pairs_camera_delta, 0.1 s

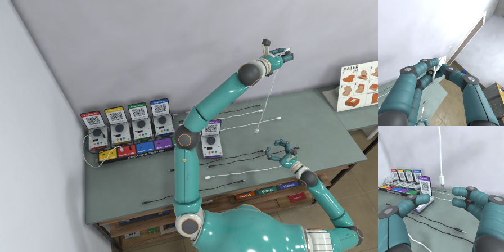R 417 94 1346, -59 -64 49, 81 -48 34, 38, tips 0 -28 130, 12 27 131, -12 27 131. L 360 -270 989, 71 -44 55, 68 20 -71, 0, tips 0 5 144, 12 -11 147, -12 -1 145. Base. Camera 1388, -1 -59 -80

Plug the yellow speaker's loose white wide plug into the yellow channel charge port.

R: position x=+0 y=+1 z=+0 thumb thumb_x=+0 thumb_y=+0 thumb_z=+0 index index_x=+0 index_y=+0 index_z=+0 middle middle_x=+0 middle_y=+0 middle_z=+0 | L: position x=+2 y=-1 z=-1 rotation rx=+1.8 ry=-4.5 rz=-7.3 grip=+1 thumb thumb_x=+0 thumb_y=-12 thumb_z=-6 index index_x=+0 index_y=+13 index_z=-5 middle middle_x=+0 middle_y=+5 middle_z=-3 | base forward=+0 left=+0 turn_left=+0.0
